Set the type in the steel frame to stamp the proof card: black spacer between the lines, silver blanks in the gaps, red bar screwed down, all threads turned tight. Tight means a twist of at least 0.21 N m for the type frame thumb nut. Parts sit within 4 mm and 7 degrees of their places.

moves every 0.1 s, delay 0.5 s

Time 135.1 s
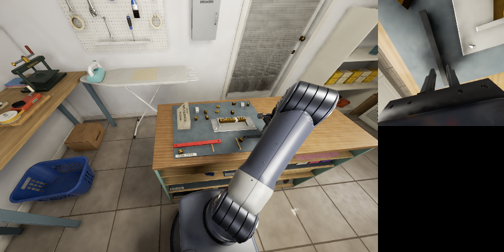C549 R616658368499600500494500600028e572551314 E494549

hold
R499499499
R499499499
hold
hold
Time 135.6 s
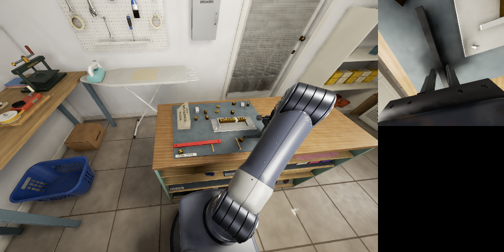C549 R616661368499600499495501600028e573553314 E494549

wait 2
R500492500
R497486501
R487481507
R476481515500499501500
R467483523
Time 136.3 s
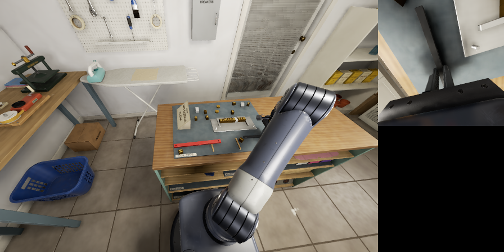C549 R616661368499600499494501600013e573553315 E494549

R461487527500499502500
R457492529500499503500
R457495529500499503500
R461499526500499502500
R465501524500499502500
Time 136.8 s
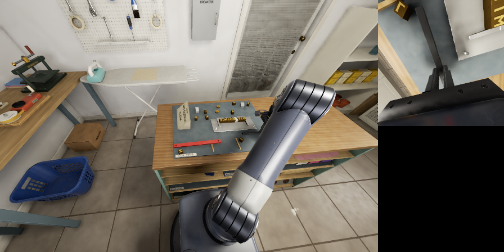C549 R610654372499600500494500600013e569550314 E494549

R475502516
R485502509
R493504504
R499505501
hold
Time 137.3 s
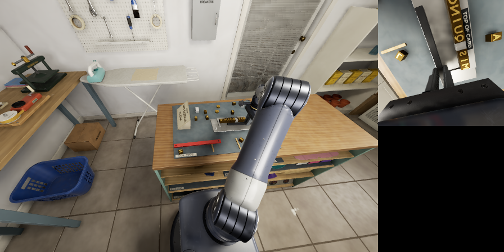C549 R589650387496600499492501600013e559551321 E494549

hold
hold
hold
hold
R500499498
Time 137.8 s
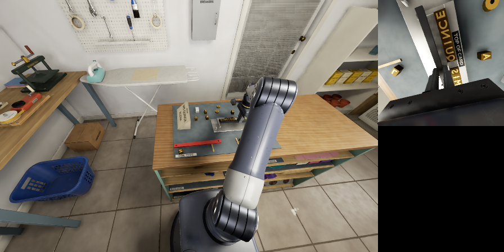C549 R581653393495600499492501600013e557553324 E494549

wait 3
R500504499
R500508499
R502509499
R504507499
R504505499501500499500
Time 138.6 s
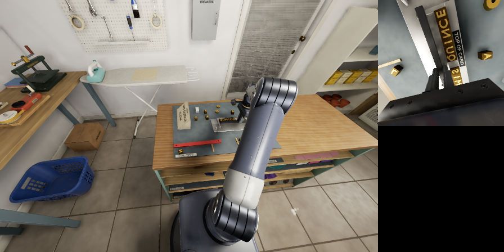C549 R582653392495600499492501600013e557553324 E494549

R502503499501500498500
R501503499500500496500
R501504499500500496500
R500503500
hold
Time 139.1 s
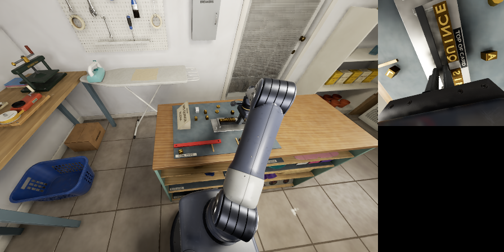C549 R583657392495600499492501600013e558555325 E494549

hold
R500499499
hold
hold
R500499499500500500510
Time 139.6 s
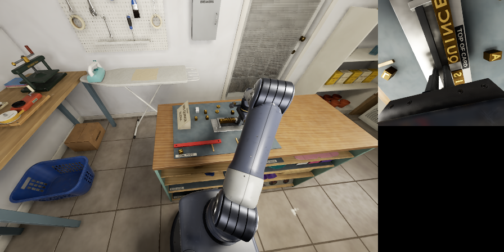C549 R583659392499600499492501600013e557555326 E494549

R500499499500500500505
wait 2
R500496499
R500491499
R496488495
R488490486
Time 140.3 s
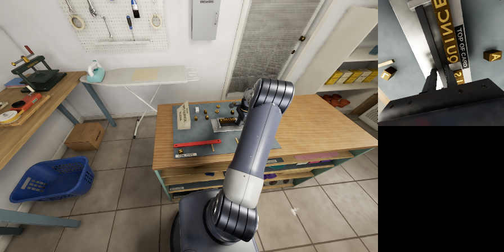C549 R583659392499600499492501600018e557555326 E494549

R482497481
R481502481
R486506487
R493508497
R498507506
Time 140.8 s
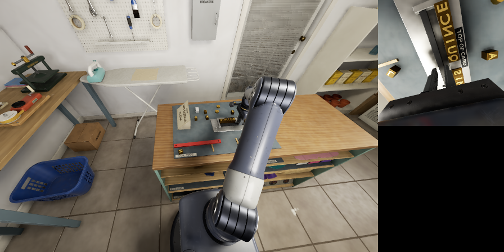C549 R582656391499600499492501600018e556553324 E494549

R499503509
R499501508
R500500506
R500500504
hold
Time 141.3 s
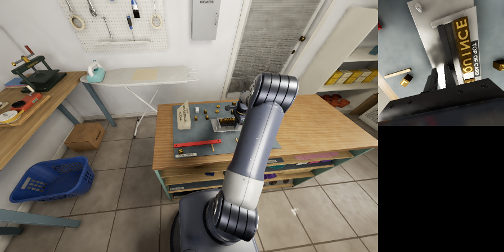C549 R575658385500600499492501600018e552548321 E494549

R500499500
hold
hold
R500494496
R501488493
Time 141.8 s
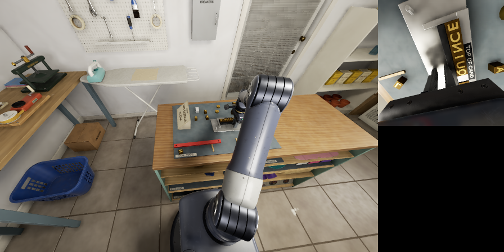C549 R574659389499600499492501600018e552551324 E494549

R501474493
R500463496
R500457499
R500454499
R500454499
R500453499
R500454499
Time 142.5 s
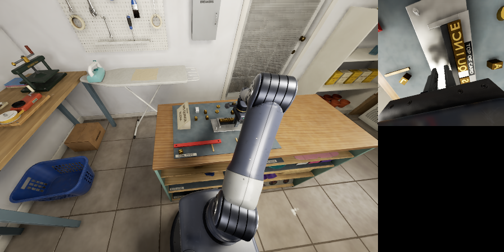C549 R575653387499600499492501600018e552547320 E494549

R501454499
R500454499
R496460501500503500500
R482483512500514500500
R469511522500524500520
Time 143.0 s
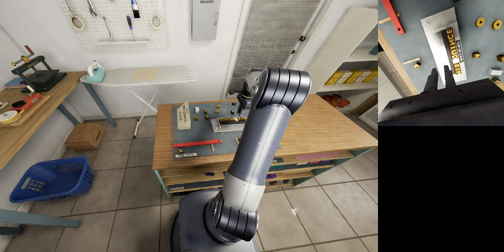C549 R575629387499600499492501600018e549541312 E494549

R461526528500529500500
R462528527500529500500
R461530527500530500500
R461530527500531500500
R461529527500531500500
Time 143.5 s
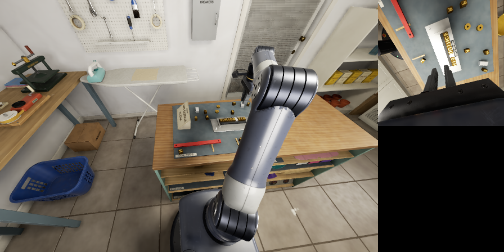C549 R572609389500600500500500600018e546539309 E494549

R461528527501530500500
R461529527501530500500
R463528526501530501500
R463528526501530501500
R462528527500530500500
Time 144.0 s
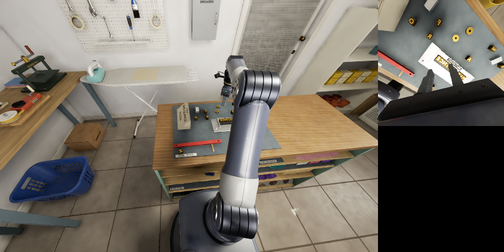C549 R551624404500600499553501585038e540547323 E494549

R465526525500527500500
R468524522501525500500
R477516515501519501500
R485511510501512501500
R494507505501506500500
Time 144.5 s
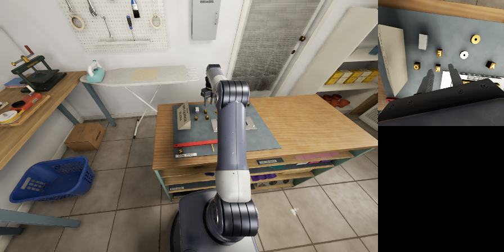C549 R530640419500600499590500543038e531562337 E494549

R498506501500502500500
R501503499
hold
R501499499
hold
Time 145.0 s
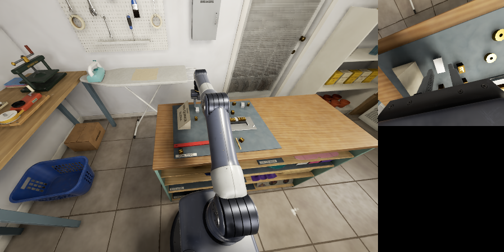C549 R516651430500600499600500505038e524580347 E494549

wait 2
R500504499
R500510499
R500512499
R500510499
R500506499
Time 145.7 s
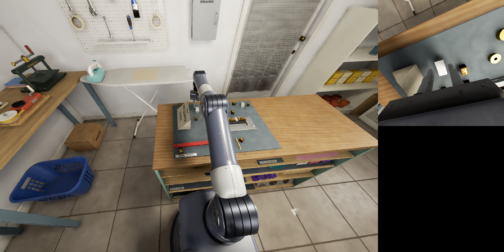C549 R515653431500600499600500503038e524582347 E494549

hold
hold
R501499499500500500473
hold
hold
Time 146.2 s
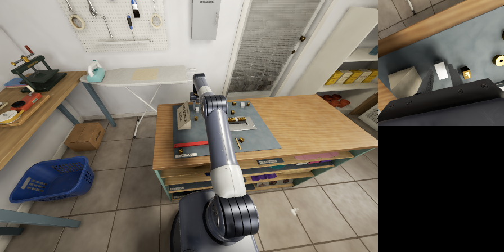C549 R515658430500600499600500503038e524583348 E494549

hold
hold
hold
hold
hold
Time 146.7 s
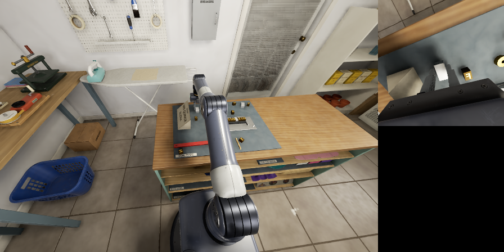C549 R515658430500600499600500503025e524583348 E494549

R500492499
R502486498500498500500
R512482493501492500500
R524484487500486500500
R535485481500480500500
R543491477500475500500
R546493475500472500500
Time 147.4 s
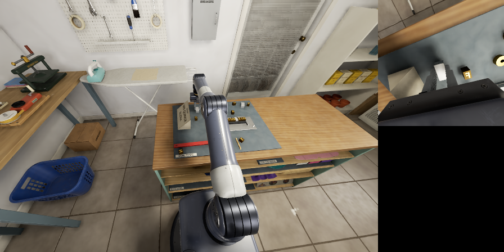C549 R515656430500600499600500503023e524583348 E494549

R546493476500472500500
R545493477500472500500
R546494476499472499500
R546495475499472499500
R545496476500472500500
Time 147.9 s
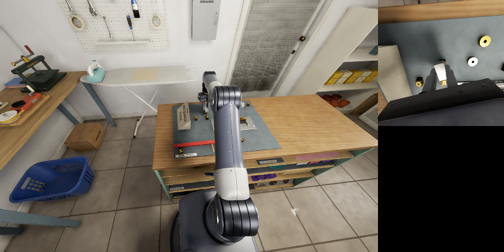C549 R531650422500600500593500538023e531569341 E494549

R545497476500472500500
R546497475500471500500
R546498475500471500500
R544499476500473500500
R541500478500474499500
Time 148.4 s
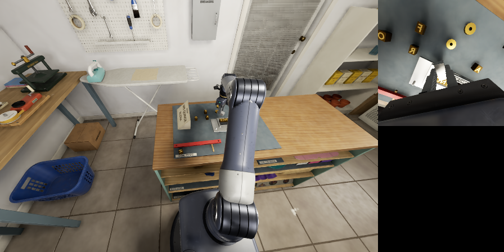C549 R556647409500600499562501579023e542557332 E494549

R536501481500477499500
R525502486500484500500
R515502491500490500500
R507503495
R502505498
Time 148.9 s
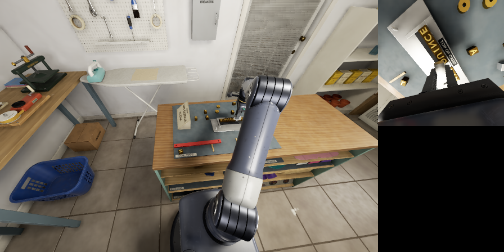C549 R580647396499600500514501599023e553552325 E494549

hold
hold
hold
R500504500
R500510500
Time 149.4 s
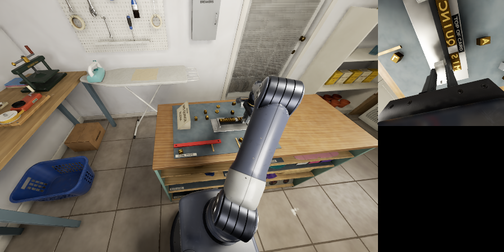C549 R590648391500600499492501600023e559551322 E494549

R500513500
R501512501
R501510502
R501507502
R500503501
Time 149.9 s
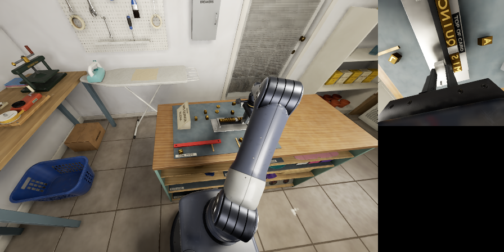C549 R590651391500600499492501600023e559552323 E494549

R501501501
hold
hold
R500500500
hold
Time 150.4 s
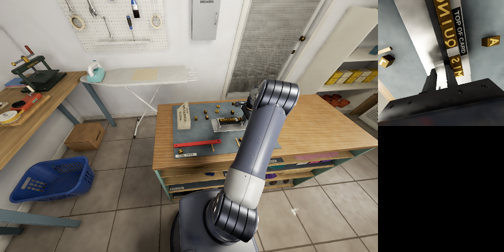C549 R590656392500600499492501600023e560555325 E494549

hold
hold
R500499499
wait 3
R500499500500500500510
R500499500500500500505
R500500499
hold
R500499499
R500494499
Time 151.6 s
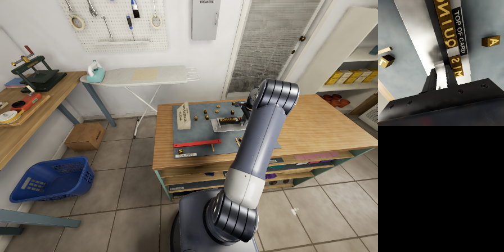C549 R590656392500600499492501600023e560555325 E494549

R500490500
R500488500
R500489500
R500492499
hold
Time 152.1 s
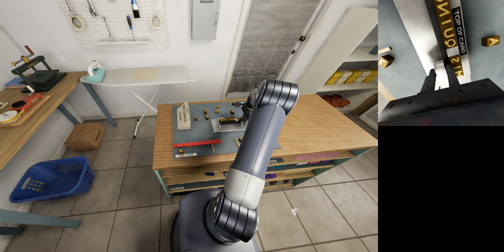C549 R590656392500600499492501600028e560555325 E494549

hold
hold
B500496500
B500485500
B501470500
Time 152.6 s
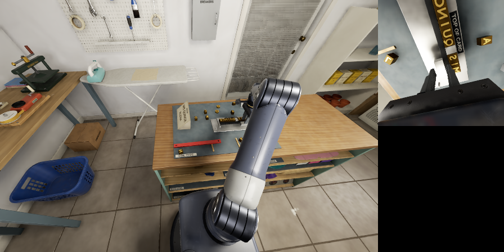C549 R590651392500600499492501600028e559554324 E494549

B502456499
B502447499
B502441499
B502441499
B502444499
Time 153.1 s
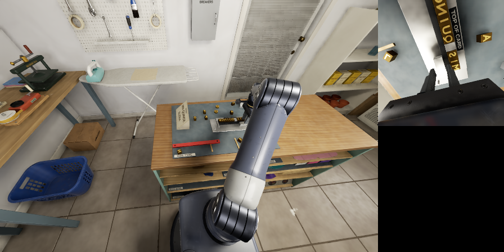C549 R591651392500600499492501600028e559553324 E494549

B501452500
B501464500
B501477500
hold
hold
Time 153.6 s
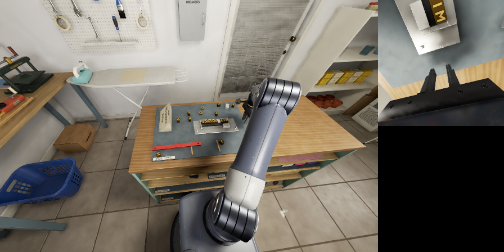C549 R590651392500600499492501600028e556554323 E494549

R498499499
hold
hold
hold
hold
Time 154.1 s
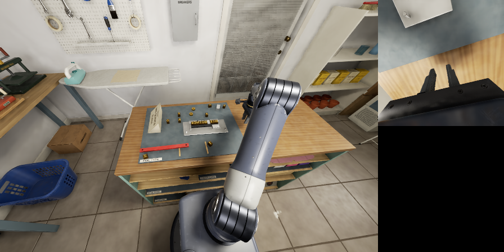C549 R590652392499600499492501600028e559554324 E494549

R495498504501504500500
R489497509501508500500
R481495517501515500500
R473494525502521500500
R466493532504526500500
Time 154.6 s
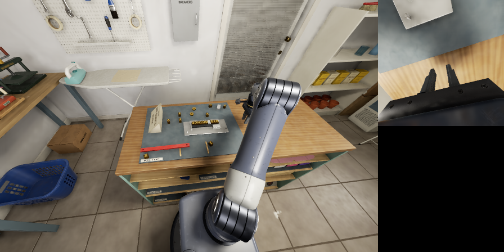C549 R590652392500600499492501600028e559554324 E494549

R463493534504528501511
R463495535504530502500
R463497535504530502500
R461499536504530502500
R463501535504530503500
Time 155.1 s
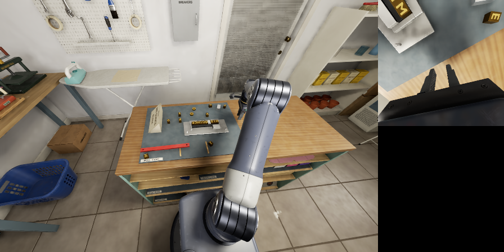C549 R581650402500600502518498598028e556555327 E494549

R462503535504530503500
R463504535504529504500
R466504532504527504500
R471504527503524503500
R479504519502517502500
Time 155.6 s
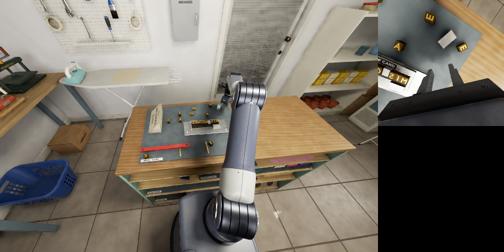C549 R561648421501600509568493573039e547562336 E494549

R488504511502510502500
R495504505
R498505501501502501500
R500504499
R501500499500500500500
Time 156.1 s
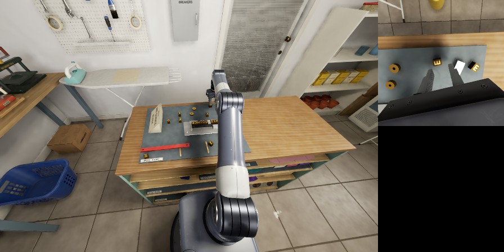C549 R543651439501599514595494532039e538578346 E494549

hold
hold
hold
R501504500
R502510500
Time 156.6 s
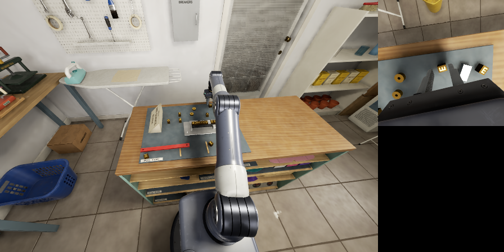C549 R540653441501599515597496525039e536583348 E494549

R502512500
R501510501
R500506500
hold
hold
R501499499500499500472
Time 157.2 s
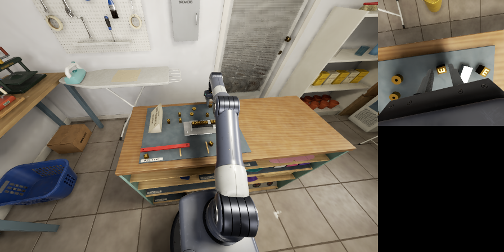C549 R541656442501599515597495525039e536584349 E494549

hold
hold
R500499499
hold
hold
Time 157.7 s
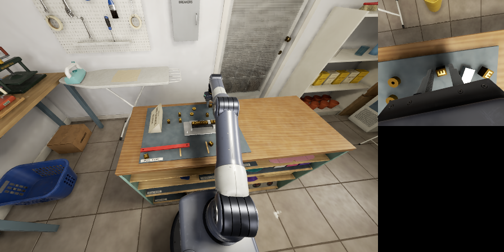C549 R541658442501599515597495525039e536586349 E494549

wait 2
R500493498
R499486493500497500500
R498482479499487499500
R497482465498476499500
R497483454497469500500
